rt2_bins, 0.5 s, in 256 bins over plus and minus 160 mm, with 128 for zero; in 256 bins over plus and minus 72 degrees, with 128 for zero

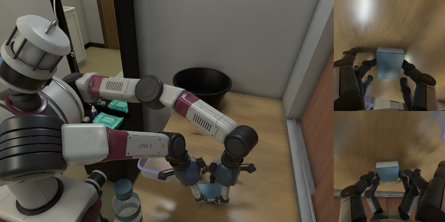R 734 86 834, 43 18 -88, -39 92 0, 68, tips 0 -44 145, 23 103 129, 0 42 146, -23 98 133. L 780 102 816, -16 -6 -98, 39 -92 -1, 49, tips 0 34 144, 23 -77 145, 0 -32 146, -23 -80 145. Camera 768 -352 1462, -26 76 -59, 94 33 0

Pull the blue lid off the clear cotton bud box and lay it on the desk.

0 129 128 125 128 128 128 117 128 128 128 128 128 128 128 128 128 128 128 128 128 128 128 128 128 128 186 128 128 128 128 128 128 128 128 128 128 128 128
